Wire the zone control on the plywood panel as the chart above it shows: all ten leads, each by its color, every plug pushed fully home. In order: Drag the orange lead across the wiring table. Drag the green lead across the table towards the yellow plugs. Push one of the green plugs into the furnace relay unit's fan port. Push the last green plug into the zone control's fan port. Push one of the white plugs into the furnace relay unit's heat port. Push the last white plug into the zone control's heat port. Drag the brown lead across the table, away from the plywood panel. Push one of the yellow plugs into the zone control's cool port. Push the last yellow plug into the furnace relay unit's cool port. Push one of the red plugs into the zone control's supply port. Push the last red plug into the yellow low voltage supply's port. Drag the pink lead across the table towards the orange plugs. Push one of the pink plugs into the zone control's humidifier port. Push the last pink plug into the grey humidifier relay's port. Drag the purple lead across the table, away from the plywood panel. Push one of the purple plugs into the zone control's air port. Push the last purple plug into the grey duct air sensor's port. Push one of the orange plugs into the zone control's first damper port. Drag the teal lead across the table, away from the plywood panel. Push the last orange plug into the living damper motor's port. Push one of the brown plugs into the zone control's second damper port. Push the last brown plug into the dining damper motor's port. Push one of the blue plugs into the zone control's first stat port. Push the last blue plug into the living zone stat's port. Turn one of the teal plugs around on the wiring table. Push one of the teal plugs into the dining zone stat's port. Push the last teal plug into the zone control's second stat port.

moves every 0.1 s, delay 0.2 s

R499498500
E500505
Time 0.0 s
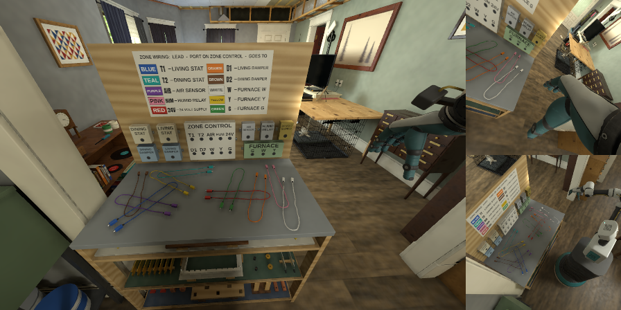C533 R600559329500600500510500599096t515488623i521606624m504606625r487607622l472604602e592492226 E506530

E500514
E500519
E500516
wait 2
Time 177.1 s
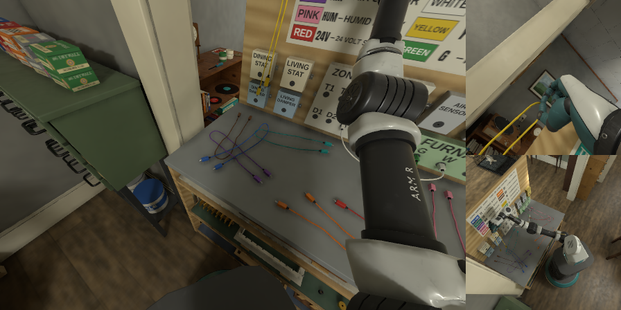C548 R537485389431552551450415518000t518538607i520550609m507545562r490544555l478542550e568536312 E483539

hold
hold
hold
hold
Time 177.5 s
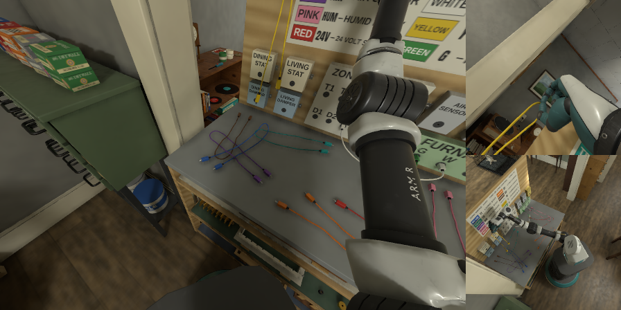C548 R537485389431552551450415518000t518538607i520550609m507545562r490544555l478542550e568536312 E483539

hold
hold
hold
hold
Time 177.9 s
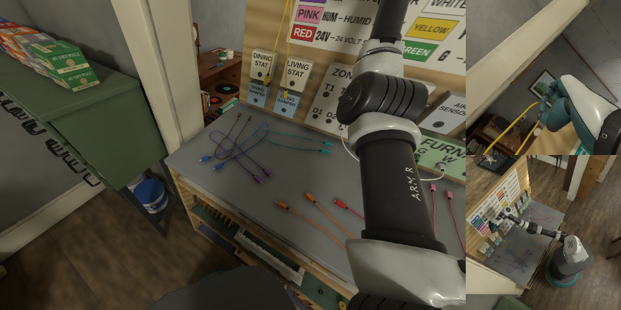C548 R537485389431552551450415518000t518538607i520550609m507545562r490544555l478542550e568536312 E483539

hold
hold
hold
hold
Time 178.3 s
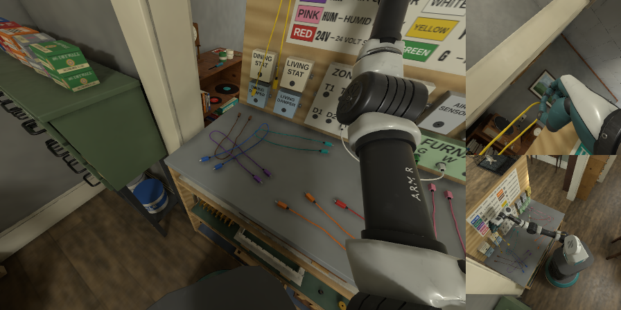C548 R537485389431552551450415518000t518538607i520550609m507545562r490544555l478542550e568536312 E483539

hold
hold
hold
hold
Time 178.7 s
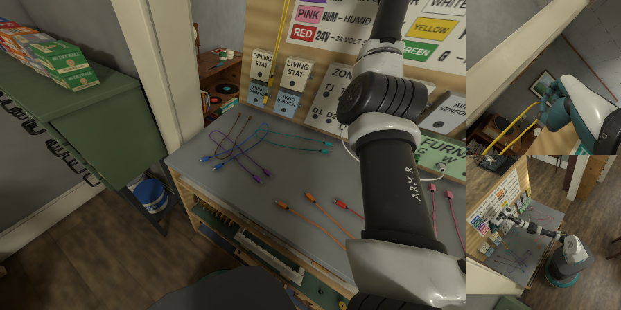C548 R537485389431552551450415518000t518538607i520550609m507545562r490544555l478542550e568536312 E483539

hold
hold
hold
hold
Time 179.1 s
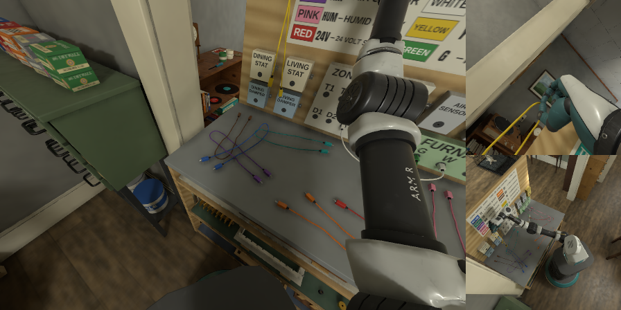C548 R537485389431552551450415518000t518538607i520550609m507545562r490544555l478542550e568536312 E483539

hold
hold
hold
hold
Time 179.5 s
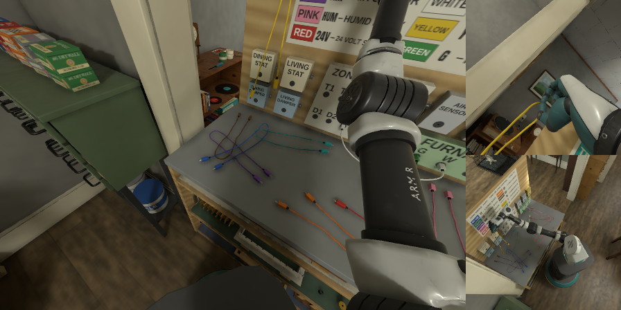C548 R537485389431552551450415518000t518538607i520550609m507545562r490544555l478542550e568536312 E483539

hold
hold
hold
hold
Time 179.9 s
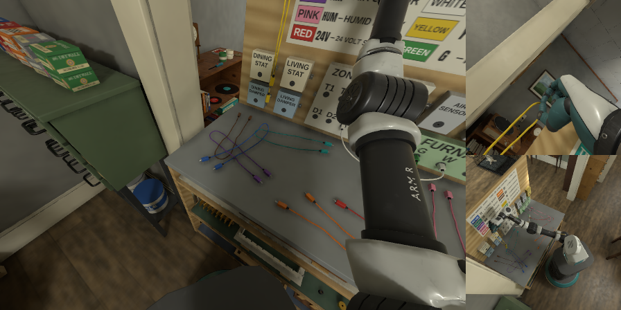C548 R537485389431552551450415518000t518538607i520550609m507545562r490544555l478542550e568536312 E483539

hold
hold
hold
hold
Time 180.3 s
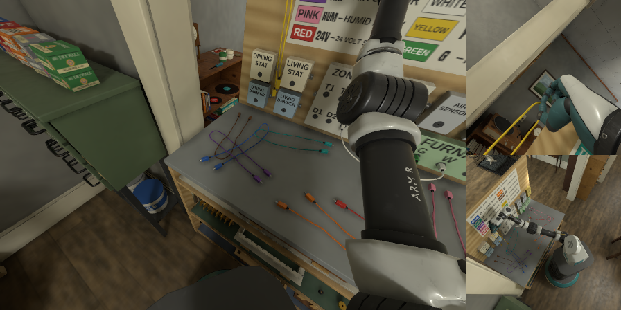C548 R537485389431552551450415518000t518538607i520550609m507545562r490544555l478542550e568536312 E483539

hold
hold
hold
hold
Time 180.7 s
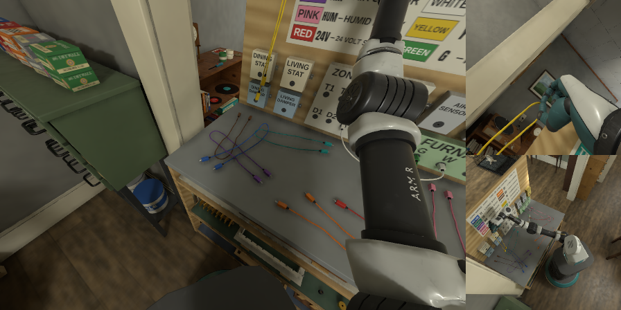C548 R537485389431552551450415518000t518538607i520550609m507545562r490544555l478542550e568536312 E483539

hold
hold
hold
hold
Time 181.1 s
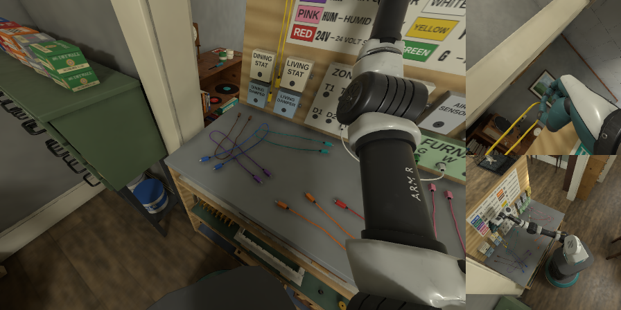C548 R537485389431552551450415518000t518538607i520550609m507545562r490544555l478542550e568536312 E483539

hold
hold
hold
hold
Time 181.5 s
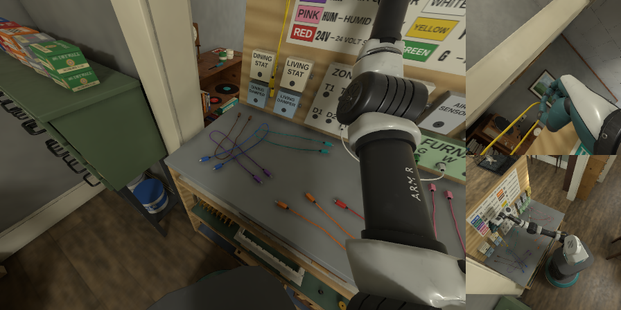C548 R537485389431552551450415518000t518538607i520550609m507545562r490544555l478542550e568536312 E483539

hold
hold
hold
hold
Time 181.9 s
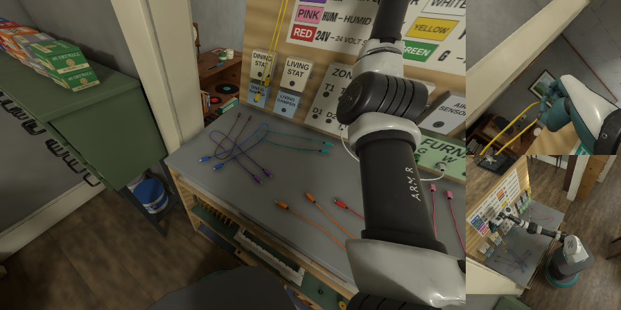C548 R537485389431552551450415518000t518538607i520550609m507545562r490544555l478542550e568536312 E483539

hold
hold
hold
hold
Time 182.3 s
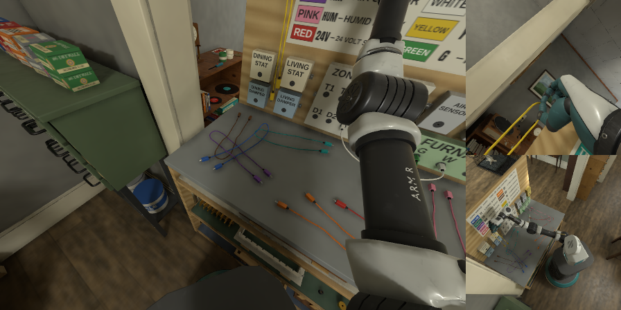C548 R537485389431552551450415518000t518538607i520550609m507545562r490544555l478542550e568536312 E483539

hold
hold
hold
hold
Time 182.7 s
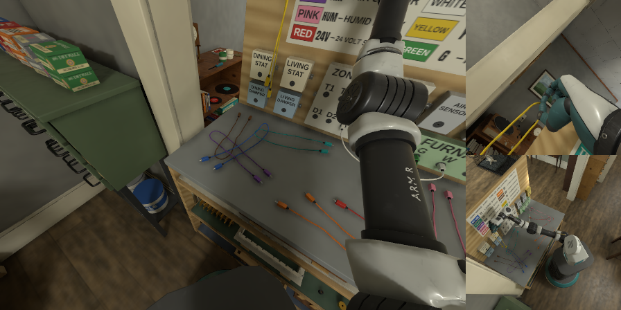C548 R537485389431552551450415518000t518538607i520550609m507545562r490544555l478542550e568536312 E483539

hold
hold
hold
hold
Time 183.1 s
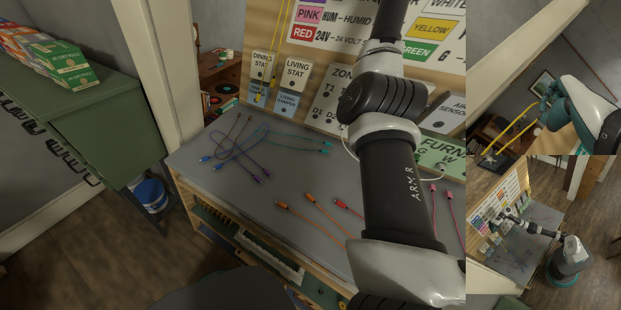C548 R537485389431552551450415518000t518538607i520550609m507545562r490544555l478542550e568536312 E483539

hold
hold
hold
hold
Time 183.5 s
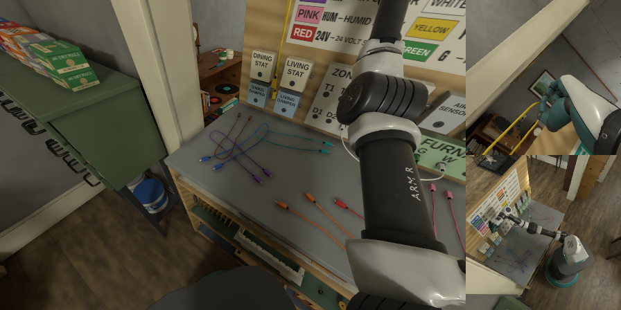C548 R537485389431552551450415518000t518538607i520550609m507545562r490544555l478542550e568536312 E483539

hold
hold
hold
hold
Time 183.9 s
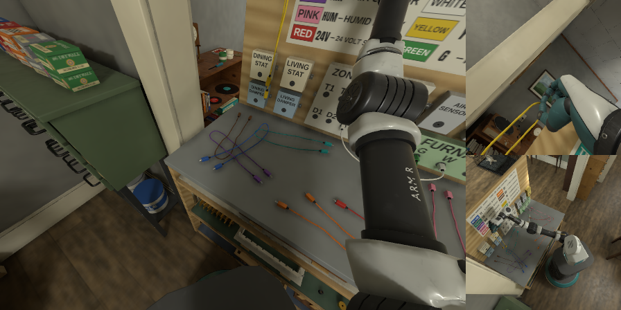C548 R537485389431552551450415518000t518538607i520550609m507545562r490544555l478542550e568536312 E483539

hold
hold
hold
hold
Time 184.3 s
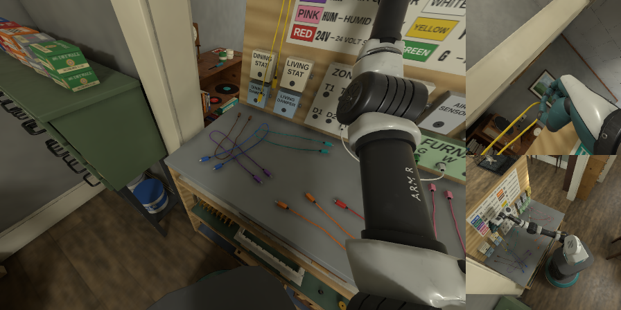C548 R537485389431552551450415518000t518538607i520550609m507545562r490544555l478542550e568536312 E483539

hold
hold
hold
hold
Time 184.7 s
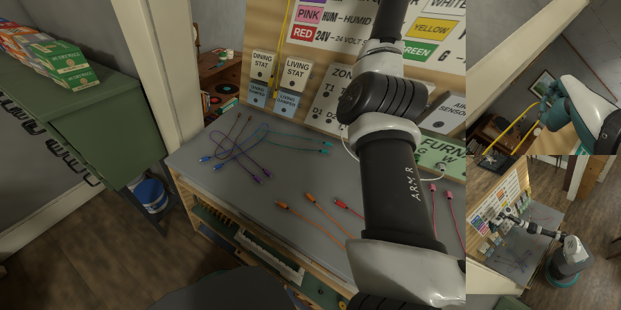C548 R537485389431552551450415518000t518538607i520550609m507545562r490544555l478542550e568536312 E483539

hold
hold
hold
R514505488499500499500
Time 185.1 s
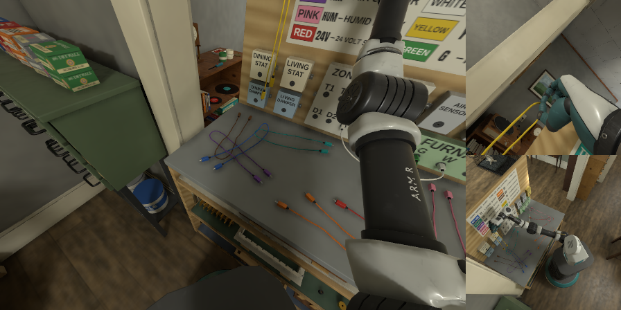C548 R537485389431552551450415518000t518538607i520550609m507545562r490544555l478542550e568536312 E483539

R530512478498499498500
R544518469497498497500
R546519466496497497500t501513492i502488491
R545519463496498496500t502515491i503487489
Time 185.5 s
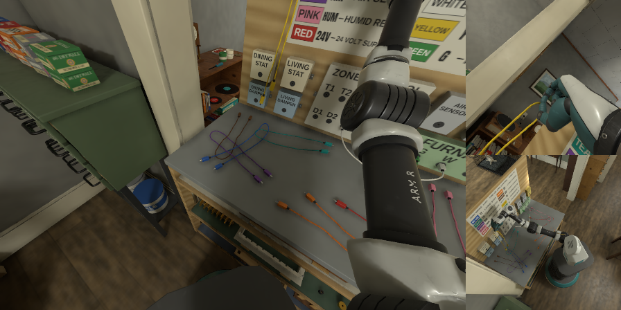C548 R544488384432553550449416519000t518538607i520550609m507545562r490544555l478542550e572540311 E483539

R544519462495498495500t502516490i503485488
R544519461495499495500t502518488i504484486
R544519460495499495500t503520486i505482485
R544520460495499495500i505482484
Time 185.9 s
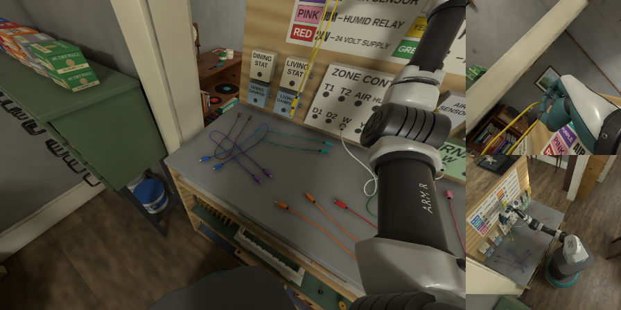C548 R561496371434559545444420522000t518539607i519550608m507545562r490544555l478542550e585547307 E483539

R543519461494499495500
R543520461494500495500
R543520461494500495500
R542521461493501494500
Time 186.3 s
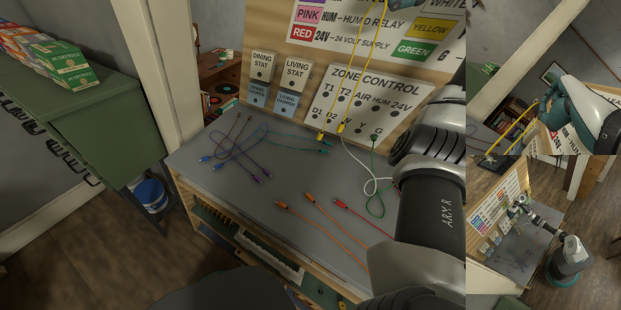C548 R578504357437566541439425527000t518539607i519549608m507545562r490544555l478542550e598553298 E483539

R540523463492501493500
R532531470490500491500
R521540479488498490500
R500547492486496488500
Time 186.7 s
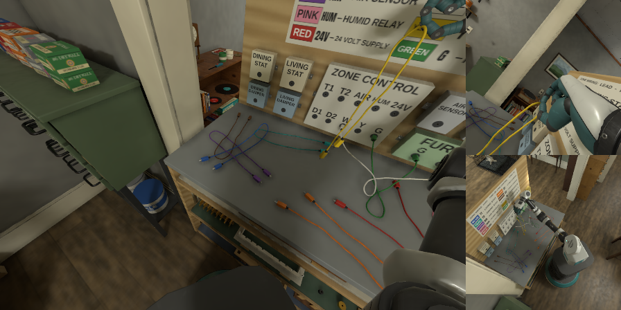C548 R594514343443574536435433535000t518539607i519549608m507545562r490544555l478542550e611555285 E483539

R480549503486494487500
R464548510487493488500
R459546513489494490500t503520486
R457545514490495491500
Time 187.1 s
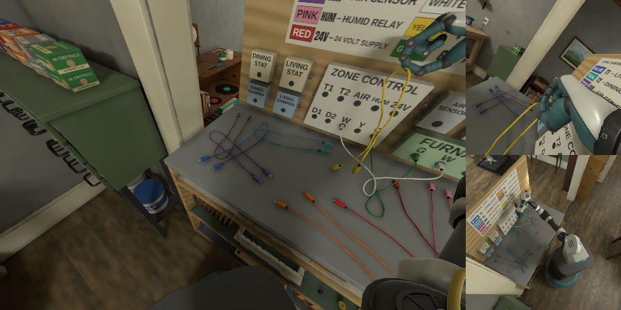C548 R593532341454587519424450541000t518539607i519549608m507545562r490544555l478542550e616558276 E483539

R458543514491496492500
R457541515493497493500
R456541516494497493500
R456540517494498494500t503519487i504483486
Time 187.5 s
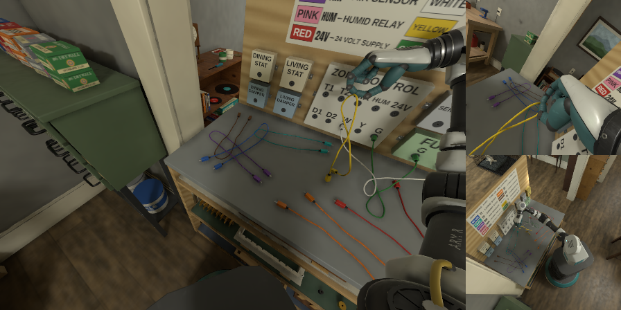C548 R578550346463593504416465541000t518539607i519549608m507545562r490544555l478542550e612565281 E483539

R456540517494498494500t503520486i505482485
R457540517495499495500
R457540517496499495500
R457540517496499496500
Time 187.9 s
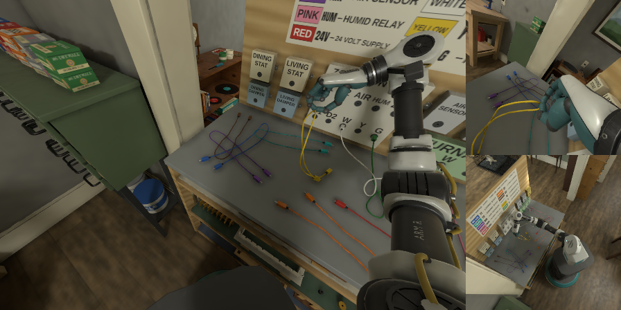C548 R562566352471596495412476541000t518539607i519549608m507545562r490544555l478542550e603576289 E483539

R457540518496499496500
R457540519496499496500
R457539520496499496500
R456539521495499496500
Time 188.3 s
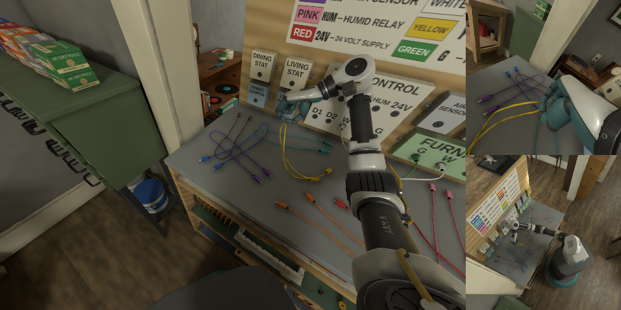C548 R547583359477597489410483541000t518539607i519549608m507545562r490544555l478542550e590586296 E483539

R456539520493499496500
R457541517492499496500
R458541514492499496500
R464539510493500497500
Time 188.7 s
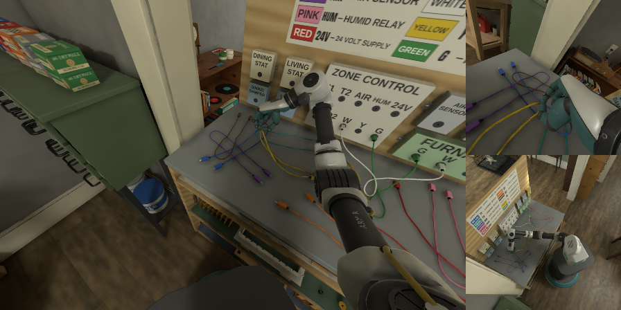C548 R531598367482596480409491541000t518539607i519549608m507545562r490544555l478542550e574591302 E483539

R471534506495500497500
R482529502497500498500
R490522499t503519487i504483486
R497513499t502515491i503487490
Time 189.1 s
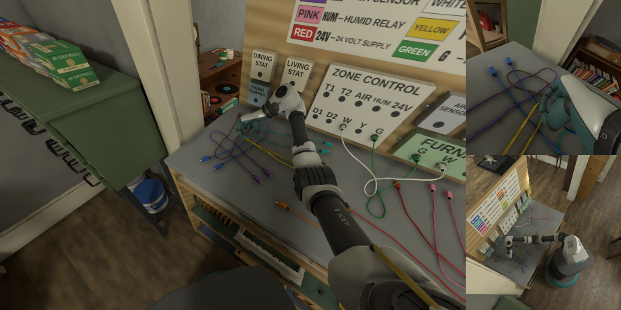C548 R518613371486595471409499540000t518539607i519549608m507545562r490544555l478542550e561593306 E483539

Rt501511494i502490493
hold
Rt501512493i502489492
Rt501511493i502490492
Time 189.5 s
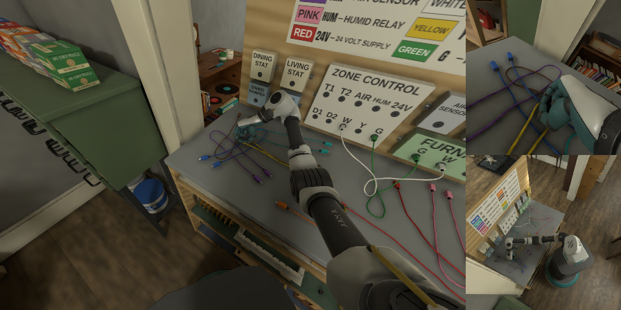C548 R517618371486595470409500540000t518538608i520549608m507545562r490544555l478542550e559595305 E483539

hold
Rt501512493i502489492
Ri502490492
R499499498t501508495i502494494m500500502r500499501l500499501
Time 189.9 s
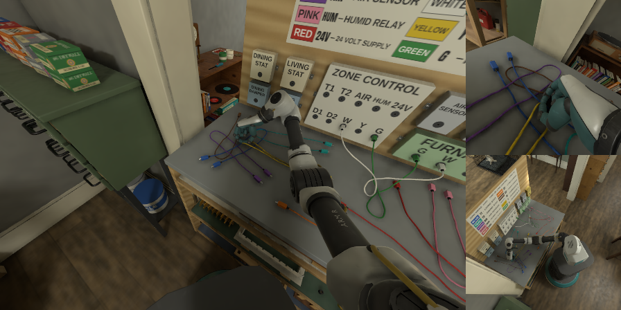C548 R517618371486595470409500540000t518538608i520549608m507545562r490544555l478542550e559595305 E483539

R498498498t500497498i499507498m500499506r500498504l500500503
R497498498t499486499i498519499m500500507r500496507l501497506
Rt499485500i497521500m500499505r500498506l501498505
R499496499t499488502m500500503l500499503
